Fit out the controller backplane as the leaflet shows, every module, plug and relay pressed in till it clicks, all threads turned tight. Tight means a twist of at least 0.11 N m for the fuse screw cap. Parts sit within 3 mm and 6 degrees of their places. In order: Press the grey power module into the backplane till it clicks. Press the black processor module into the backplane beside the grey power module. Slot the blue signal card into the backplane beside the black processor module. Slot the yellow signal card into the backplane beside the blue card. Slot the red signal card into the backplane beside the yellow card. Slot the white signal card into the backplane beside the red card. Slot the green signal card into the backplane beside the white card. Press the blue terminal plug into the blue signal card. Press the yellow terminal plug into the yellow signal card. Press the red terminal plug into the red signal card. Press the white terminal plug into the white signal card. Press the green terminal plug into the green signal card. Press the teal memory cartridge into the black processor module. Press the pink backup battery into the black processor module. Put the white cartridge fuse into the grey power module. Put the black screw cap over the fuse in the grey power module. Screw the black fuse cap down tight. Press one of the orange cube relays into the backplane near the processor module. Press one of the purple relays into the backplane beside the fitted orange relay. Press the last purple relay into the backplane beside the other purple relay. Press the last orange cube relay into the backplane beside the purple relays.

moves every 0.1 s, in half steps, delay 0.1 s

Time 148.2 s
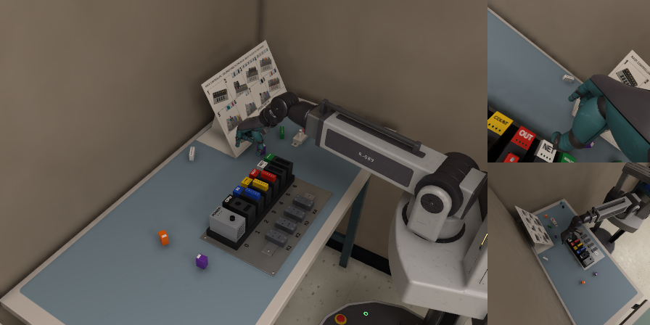C540 R512749558498600496416501554040t515507622i515587622m507536586r491531578l482532570e556699532

R475508516500514500500
R453516530500526498500
R434522543500538496500
R415528553500548498500
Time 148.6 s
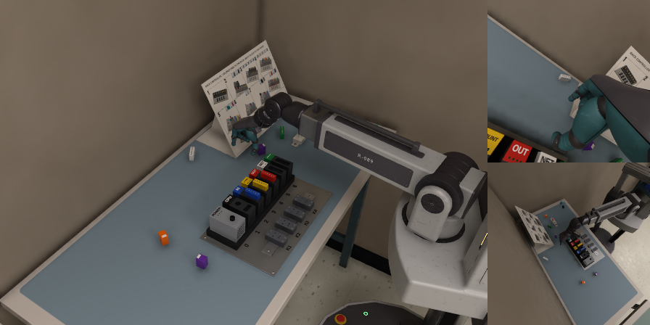C540 R506751562498600496422501563040t515507622i515587622m507536586r491531578l482532570e550700533

R403532560500556498500
R401534564502558498500
R398534566504560498500
R401534562502558498500
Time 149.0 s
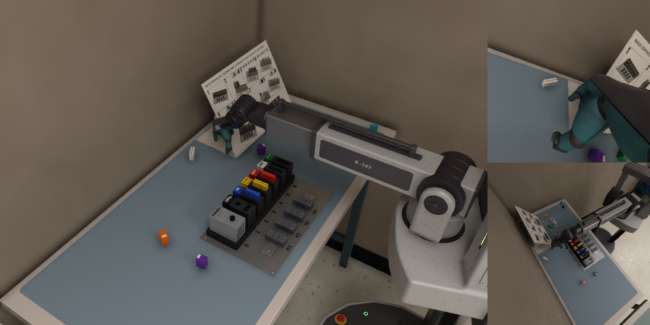C540 R487758574499600496453503588040t515507622i515588622m507537586r491531578l482532570e524705539

R407530559502552498500
R422526548502544498500
R441520539502536498500
R460514527502524498500
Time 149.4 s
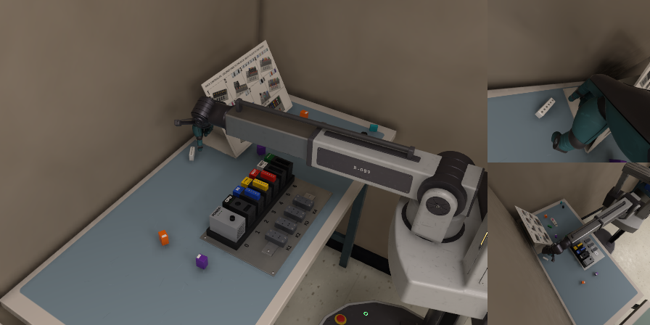C540 R467765587500600497490503600040t515507622i515588622m507537586r491531578l482532570e495711547

R475508516502514500500
R487504507502508500500
hold
hold
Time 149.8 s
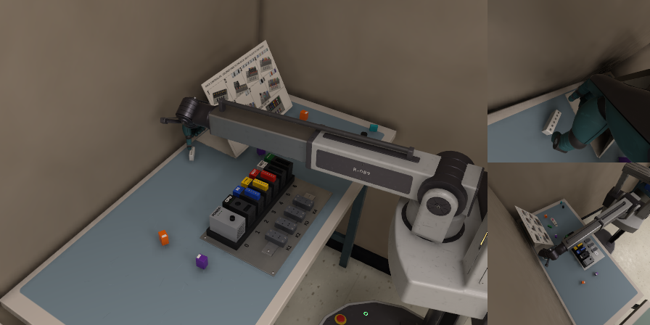C540 R461767591500600499504501600040t515507622i515588622m507537586r491531578l482532570e485713550

hold
hold
R502516500
R504534500502502500500i500499500
R502544502t500504500i500495500
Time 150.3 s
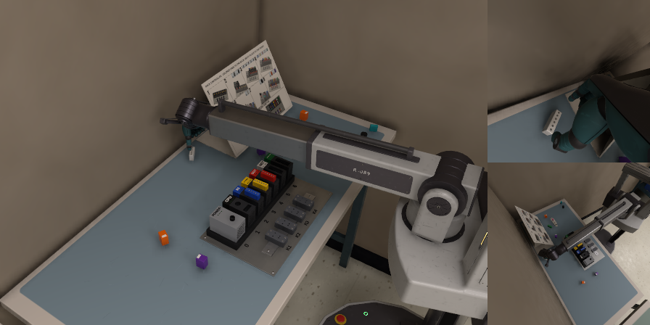C540 R461768591500600499504501600040t515507622i515588622m507537586r491531578l482532570e485715550

R500550500t500508500i500492500
R500540500t500510500i500491500
R500524500t500508500i500493500
R500510500t500505500
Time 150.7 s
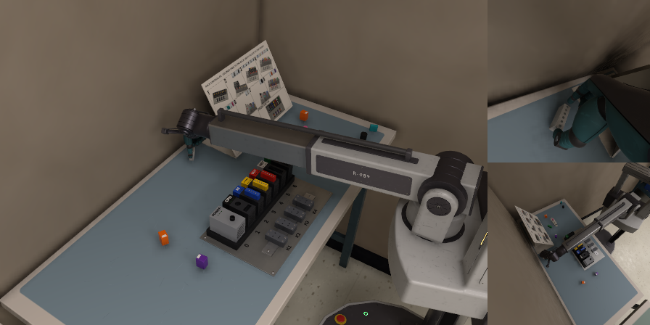C540 R462778591500600500505500600029t515514622i515580623m507537586r491531578l482532570e485723550

Rt500495500i500496500
R500502502t501499499i501491500m500499498r500499497l501500499
Rt501505499i501487500m500498496r500499496l502499496
Rt501510498m500498496r500499496
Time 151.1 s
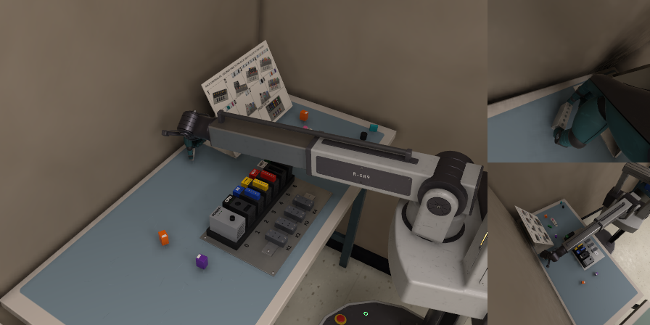C540 R462779591500600500505500600028t515513622i515576623m507536586r491531578l482532570e485724550

Rt501514498i501488499m500498496r500499496l502499496
Rt500514498i501486498m500498496r500499496l502499496
R500500500m500499496r500499496l501499496
R500496500i501485498m500499496r500499496l501499496
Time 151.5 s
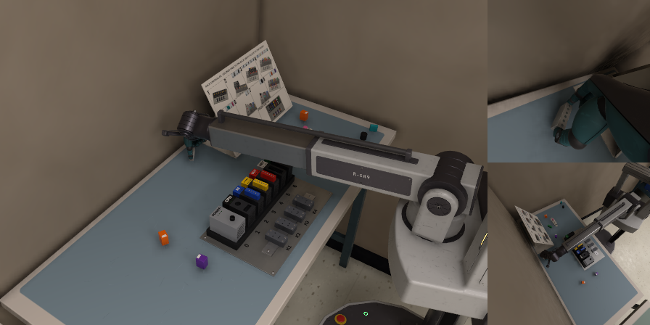C540 R462779591500600500505500600025t515514622i515574623m507534581r492530574l483531565e485724550

R500488500m500499496r500499496l501500497
R500476500m500499496r500499496l501500497
R500464500m500499496r500499496l500500498
R500452500m500499496r500499496l500500498
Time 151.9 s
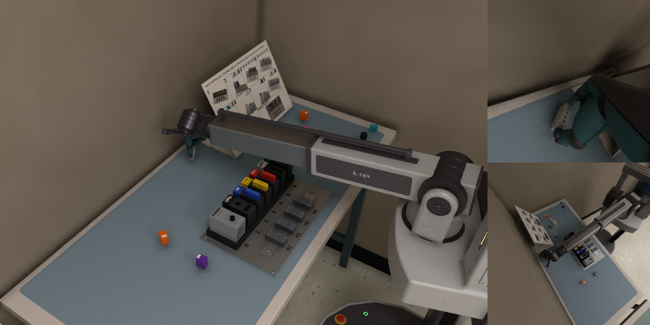C540 R462776591500600500505500600024t515514622i515574623m507533576r492529570l484530560e485722550

R500442500
R500432500m500500497r500500497l500501499
R500420500
R500412500
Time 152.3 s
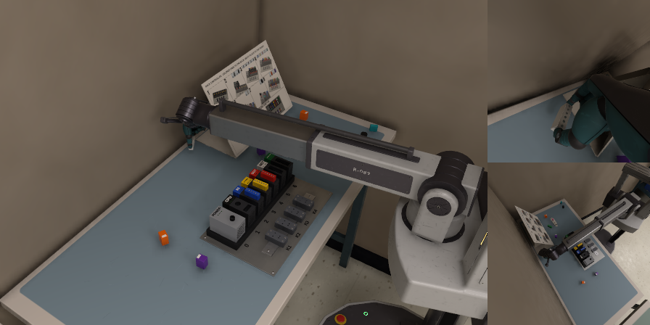C540 R462764591500600500505500600024t515514622i515574623m507532572r492528567l483530557e486711550

R500408500m500501498r500501498
R500406502
R500412502
R500434500
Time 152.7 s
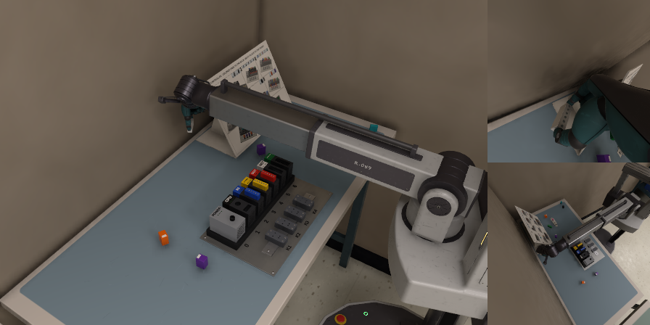C540 R462743591500600500505500600024t515514622i515574623m507533570r492528565l483531557e486693550

R498456500
R498480500
R500494500
hold
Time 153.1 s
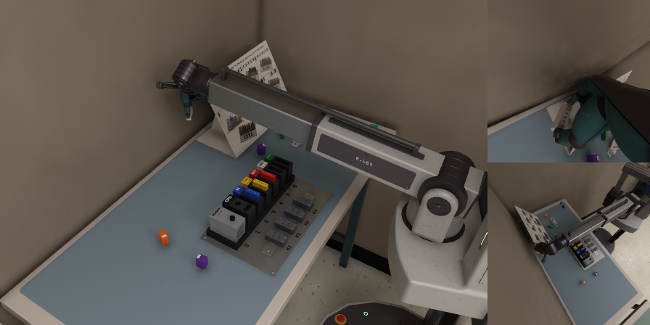C540 R462733591500600500505500600024t515514622i515574623m507533570r492529565l483531557e486684550

hold
B499500500
B491500500
B476500500
R506494498500500500500 B461500500
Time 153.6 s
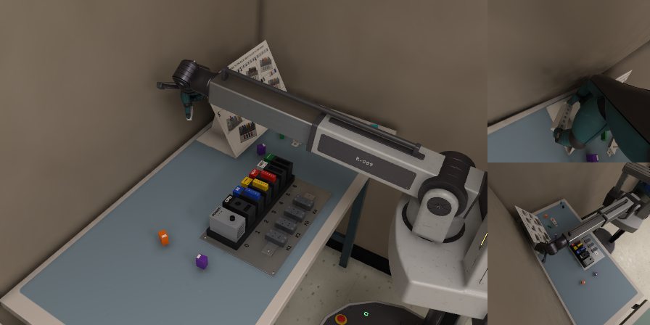C540 R462734591500600500505500600024t515514622i515574623m507533570r492529565l483531557e487684549

B453500499
B453500499
B460500500
B473500500
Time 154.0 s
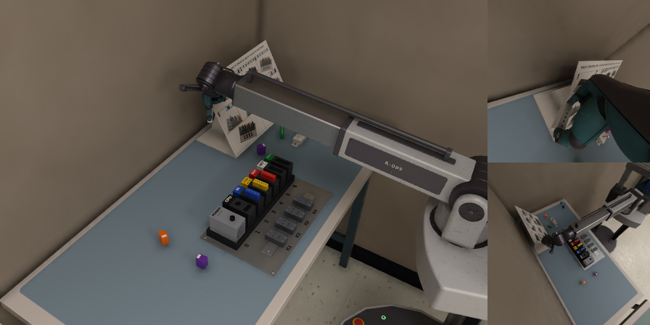C540 R482732586500600500505500600024t515514622i515574623m507533570r492529565l483531557e505684545

B488500500
hold
hold
R502498500
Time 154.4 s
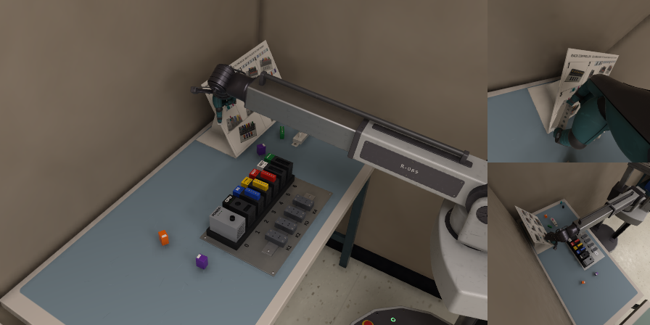C540 R488733584500600500505500600024t515514622i515574623m507533570r492529565l483531557e512684543

hold
hold
hold
R500500500
R509502493500494500500
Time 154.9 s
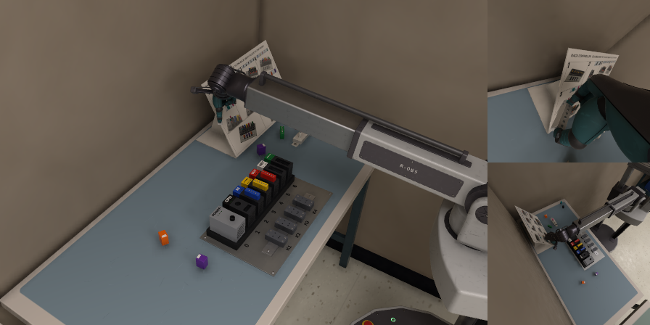C540 R489733584500600500505500600024t515514622i515574623m507533570r492529565l483531557e512684543

R522508482500486498500
R541514467498474498500
R558520452498462498500
R575524440498450498500
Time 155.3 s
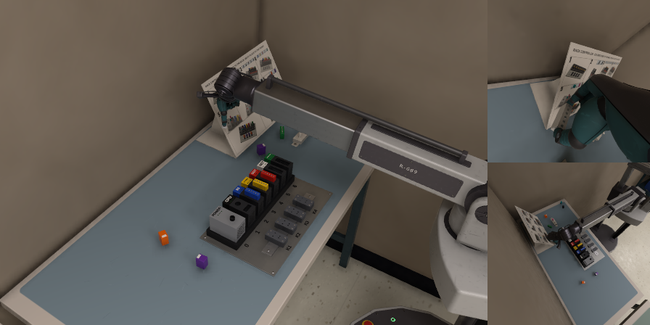C540 R493735580501600499494501600024t515514622i515574623m507533570r492529565l483531557e520685540

R584528432496444496500
R588530429496442496500
R586528431496442496500
R582526434494446498500
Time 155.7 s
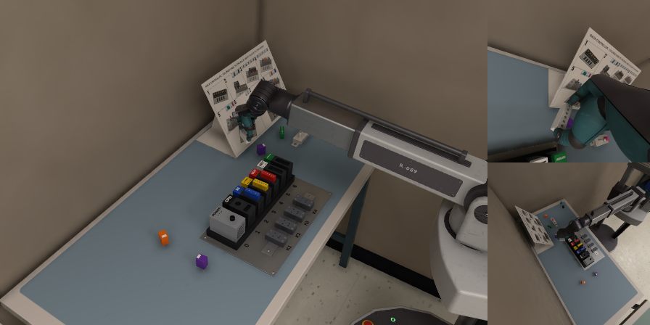C540 R511741566504600499455503589024t515514622i515574623m507533570r492529565l483531557e546691529

R571526441494454498500
R562526451494460498500
R549524462494466498500
R534526473496474498500
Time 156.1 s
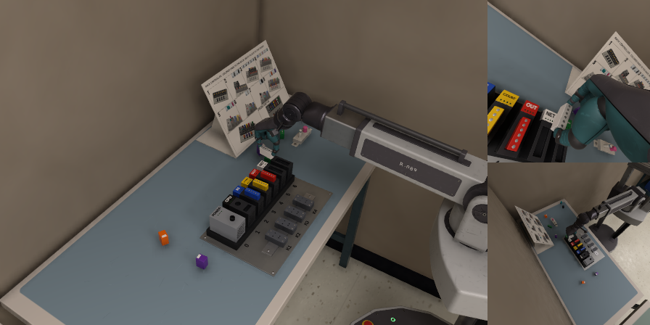C540 R528746552506600498426506567024t515514622i515574623m507533570r492529565l483531557e568695523

R522528482496484498500
R511524489496492498500
R504518496498496500500
hold
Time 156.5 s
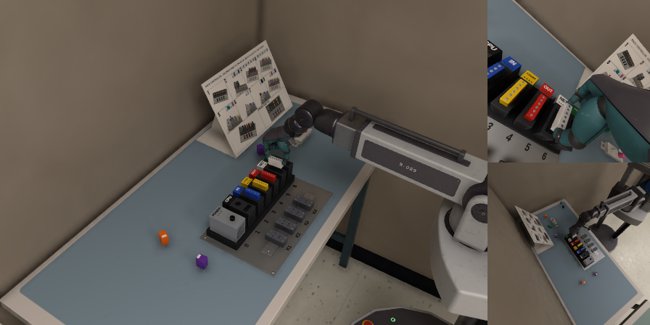C540 R534752548508600497417508556024t515514622i515574623m507533570r492529565l483531557e575699522

hold
hold
R500508502496498500500
R500514502494498502500
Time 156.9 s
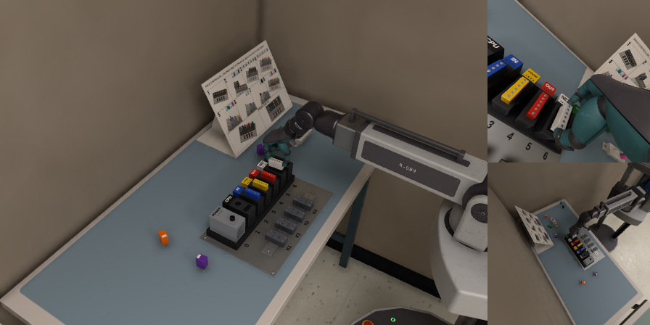C540 R534753548508600497417508555024t515514622i515574623m507533570r492529565l483531557e575700522

R498514502
R498512502
R496508502
R494504504
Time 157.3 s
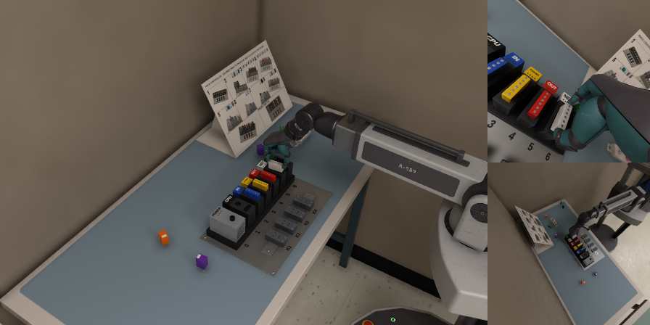C540 R534756548507600494416509554024t515514622i515574623m507533570r492529565l483531557e576702523

R498506500506500506500
R504508496509500513500
R504508498505500510500
hold
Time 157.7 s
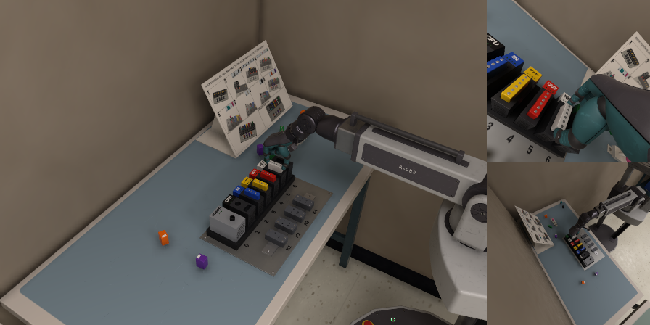C540 R534757548502600497416503554024t515514622i515573623m507533570r492529565l483531557e578704521

hold
R498504500
Rt500518496i502483497m500500501r500500498
R500506500502498502500t501526494i503475495
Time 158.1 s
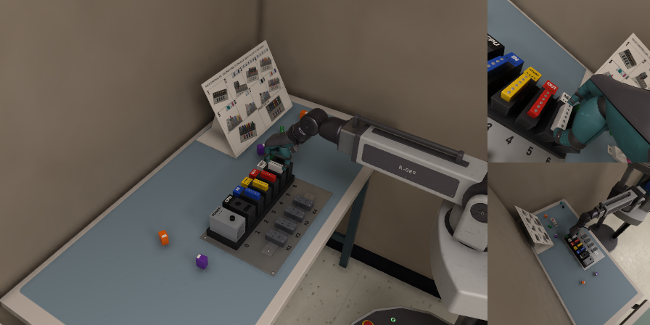C540 R534757548500600498416502554024t515514622i515574623m507533570r492529565l483531557e579705521

R500508500502498504500t502527493i504473494
R500512500t501527493
R500518502t501525494m500500499
R498518502
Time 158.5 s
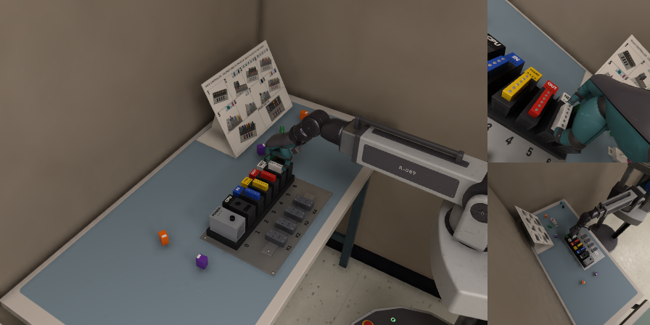C540 R535757547498600499416499554023t515515622i515574623m507533571r492529564l483531557e580706521

R498518502
R498518502
hold
R498508502
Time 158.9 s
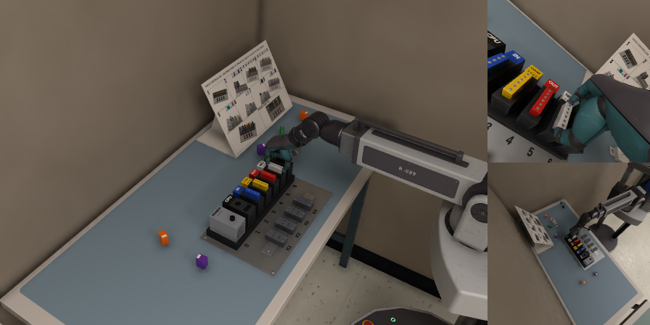C540 R535759548498600498416500554023t515515622i516574623m507533570r492529564l483531557e580707521

R498504502t501519496i502479496
R498502502t500507499i500493499r500500499
Rt500499500i500501500r500500501
R500502500r499500500
Ri500501500r500500499
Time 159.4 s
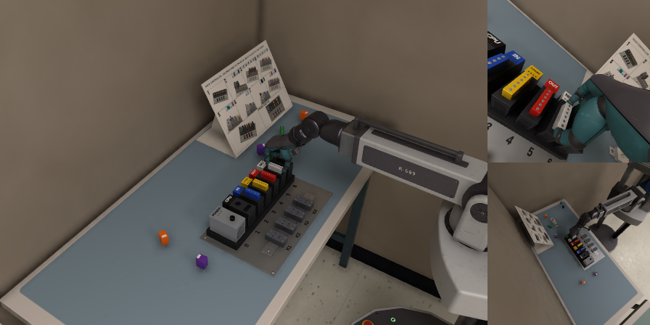C540 R534759548499600498416500554025t515514622i515575623m507533570r492528565l483531557e580707521

R498502502t500499500r500500499
Rt500497500i500502500
Rt500493500i500508500m500500505r500500503l500500503
Rt500490499i500511499m499501510r499501506l500500505
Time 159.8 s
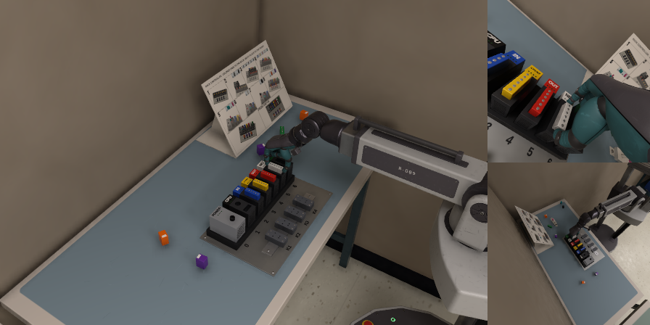C540 R535759548499600498416500553028t515512622i516577623m507533570r492528565l483531557e580707521

Rt500493499i500510499m499501511l499501510
Rt500498500m499503510l499501506
R500496502t500502501i499502500m500503508r500501503
R500486504t500503501r500501503l500501502
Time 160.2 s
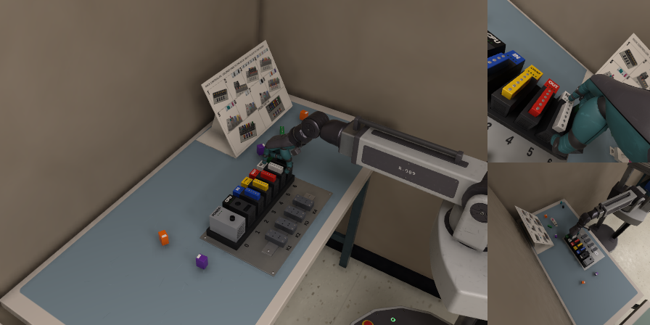C540 R535759548498600498415500553042t515504622i516588622m506534582r492530572l482531565e580707521

R501476514500506500500r500501503l500501503
R503468534500514500500r500501503
R507474559500522500500r500501503l500501502
R512490579500530498500l500500502
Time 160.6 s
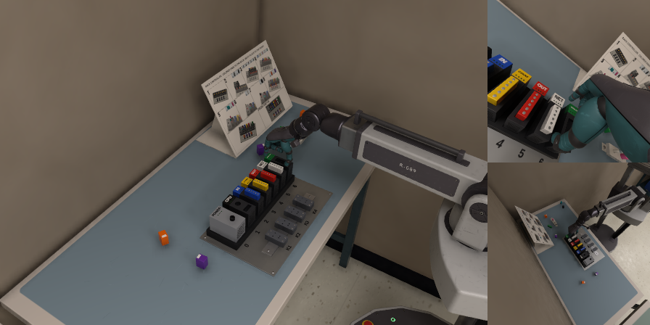C540 R535753553498600499420499559041t515506622i515588622m506536586r492531576l481532567e580703523

R513504591500536498500r500500502l501500503
R514516595500538498500
R514522595500538498500
R514522597502538498500l500500501
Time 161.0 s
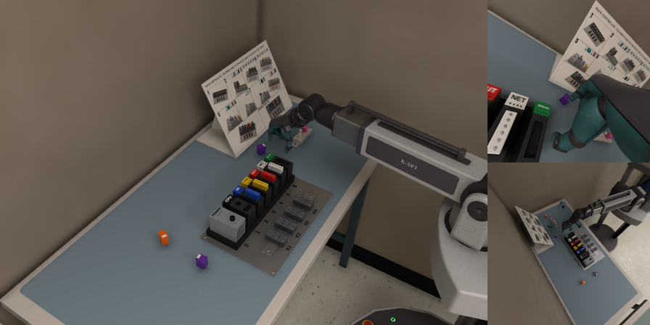C540 R539755573499600498438501579040t515507622i515588622m506536586r492531578l482532570e577703535

R512522597502538498500
R514524597502538498500
R515524593502536498500
R514522595502538498500
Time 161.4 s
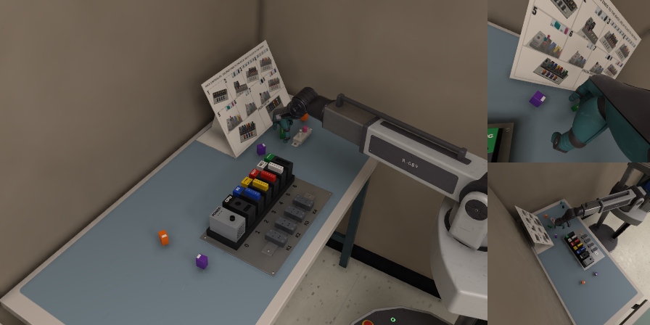C540 R542759594500600498463501593040t515507622i515588622m506536586r492531578l482532570e573706550

R513522593502536498500
R513522589502534500500
R512520581502532500500
R509516567500528498500
